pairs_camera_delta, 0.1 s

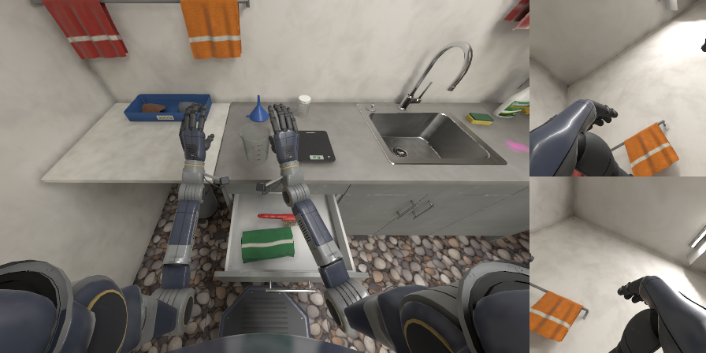R 22 -167 571, -30 -77 57, 1 -60 -80, 96, tips 15 -11 123, 21 104 125, 4 105 126, -13 106 122, -28 104 102. L -191 -178 588, 12 -79 60, 2 60 80, 96, tips 15 11 123, 21 -105 124, 4 -105 126, -13 -106 121, -27 -101 104. Base. Head 0 52. Camera 883, 0 -62 -79

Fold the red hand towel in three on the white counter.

R: position x=-11 y=-31 z=-7 rotation rx=+7.4 ry=-1.6 rz=+1.2 thumb thumb_x=+0 thumb_y=+0 thumb_z=+1 index index_x=+0 index_y=+2 index_z=+0 middle middle_x=+0 middle_y=+0 middle_z=+0 ring ring_x=+0 ring_y=+0 ring_z=+0 | L: position x=-13 y=-34 z=-3 rotation rx=+7.9 ry=+1.3 rz=+0.9 thumb thumb_x=+0 thumb_y=-1 thumb_z=+0 index index_x=+0 index_y=+0 index_z=+0 middle middle_x=+0 middle_y=+0 middle_z=+0 ring ring_x=+0 ring_y=+0 ring_z=+0 little little_x=-1 little_y=-3 little_z=-1 | base forward=+0 left=+0 turn_left=+0.0
